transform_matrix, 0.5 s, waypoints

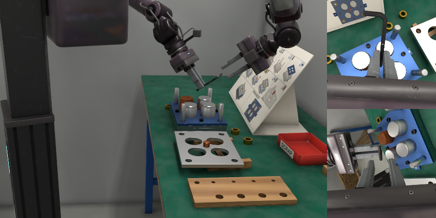R 494 -32 195, -48 60 -64, 40 -51 -77, 25. L 437 33 136, 40 -50 -76, -78 -62 0, 6. Base. Camera -191 -940 488, 42 83 -36, 90 -44 4
right matrix: 0.781 0.396 -0.482 0.494 0.624 -0.506 0.595 -0.032 -0.008 -0.766 -0.643 0.195; gripper: 0.025
left matrix: 0.475 -0.783 0.402 0.437 -0.599 -0.622 -0.504 0.033 0.645 -0.001 -0.765 0.136; gripper: 0.006
base: 0.000 0.000 0.000

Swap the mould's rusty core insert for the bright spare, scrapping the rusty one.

right matrix: 0.782 0.396 -0.482 0.474 0.624 -0.506 0.596 -0.008 -0.009 -0.766 -0.642 0.170; gripper: 0.016
left matrix: 0.475 -0.783 0.401 0.436 -0.599 -0.622 -0.504 0.033 0.645 -0.001 -0.765 0.136; gripper: 0.000
